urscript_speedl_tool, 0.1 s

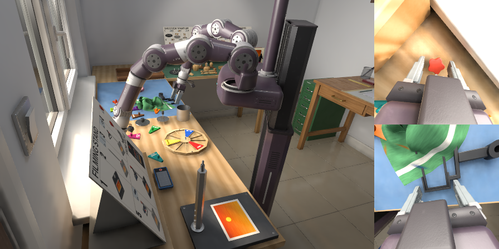R -61 668 1568, -31 94 -13, -36 1 93, 82. L -302 665 869, -21 94 -27, -80 -1 60, 60. Base. Camera 688, 2 48 88, 100 -4 0

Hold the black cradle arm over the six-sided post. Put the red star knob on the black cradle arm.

speedl(in_tool([-0.001, -0.006, 0.010, 0.00, 0.00, 0.00]), a=5) # right
rq_move(34) # right
speedl(in_tool([0.006, 0.006, 0.007, 0.00, 0.00, 0.00]), a=5) # left
rq_move(91) # left
set_base([0.000, 0.000, 0.00])
